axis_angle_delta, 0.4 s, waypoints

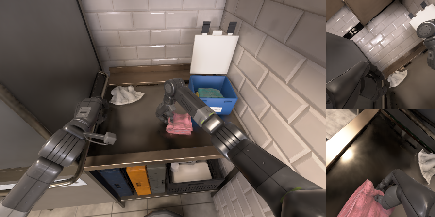R 543 -83 884, -6 -39 -92, 14 91 -40, 4, tips 14 30 125, 22 49 125, 6 50 125, -13 48 122, -28 49 110. L 463 179 1077, 61 -5 -79, -79 7 -61, 19, tips 15 -30 124, 21 -64 125, 4 -64 125, -13 -64 122, -28 -65 109. Base. Head -6 46. Camera 73 -6 1475, 69 -7 -72, -10 -100 0

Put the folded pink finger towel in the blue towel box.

right position: 0.2 0.8 2.7; rotation: 0.97 -0.17 -0.15 6.5; gripper: 0.0; thumb: 0.5 3.9 -1.9; index: -0.4 -2.2 -1.1; middle: 0.0 -1.1 -0.6; ring: 0.0 -0.1 0.0; little: 0.0 0.0 0.0
left position: 0.0 0.0 0.0; thumb: 0.0 0.0 0.0; index: 0.0 0.0 0.0; middle: 0.0 0.0 0.0; ring: 0.0 0.0 -0.1; little: 0.0 0.0 0.0
base: 0.0 0.0 0.0
head: 0.1 0.0
